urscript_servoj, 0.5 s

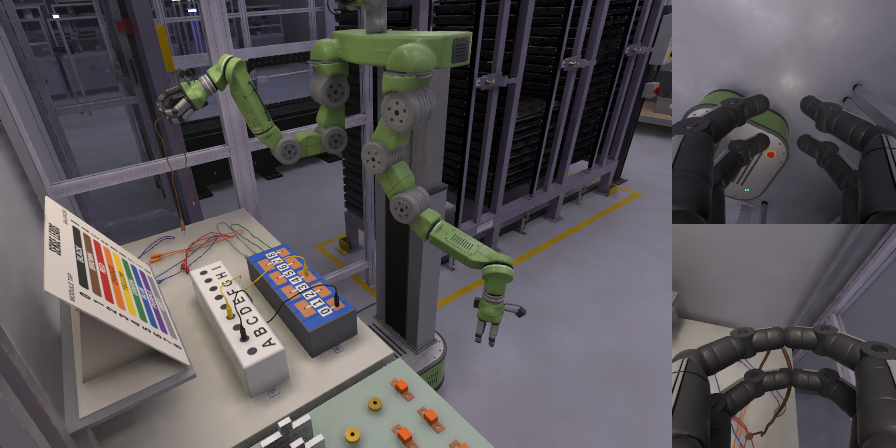R joints 10 3 72 85 36 -116 105, 617 -304 1321, 89 -20 -41, -4 -92 38, 0, tips 18 -5 131, 18 6 131, -18 12 130, -18 -1 131. L joints 105 -29 53 51 154 88 -103, 4 490 670, 0 1 -100, 89 47 0, 24, tips 18 20 146, 18 -20 147, -18 -20 147, -18 20 147. Torso joints 740. Base. Camera 837 1002 1586, -46 -74 -49, -83 56 -6
servoj([0.1790, 0.0463, 1.2626, 1.4866, 0.6307, -2.0165, 1.8274]) # right
rq_move(255) # right
set_thumb([0.018, -0.005, 0.131]) # right
set_index([0.018, 0.006, 0.131]) # right
set_middle([-0.018, 0.012, 0.130]) # right
set_ring([-0.018, -0.001, 0.131]) # right
servoj([1.8297, -0.5144, 0.9168, 0.8913, 2.6956, 1.5301, -1.7942]) # left
rq_move(207) # left
set_thumb([0.018, 0.020, 0.146]) # left
set_index([0.018, -0.020, 0.147]) # left
set_middle([-0.018, -0.020, 0.147]) # left
set_ring([-0.018, 0.020, 0.147]) # left
set_torso([0.740])
set_base([0.000, 0.000, 0.0000])

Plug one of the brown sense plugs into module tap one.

set_thumb([0.018, 0.001, 0.127]) # right
set_index([0.018, -0.004, 0.125]) # right
set_middle([-0.018, 0.003, 0.126]) # right
set_ring([-0.018, 0.008, 0.125]) # right
rq_move(208) # left
set_ring([-0.018, 0.019, 0.147]) # left
set_base([0.000, 0.000, -0.0004])
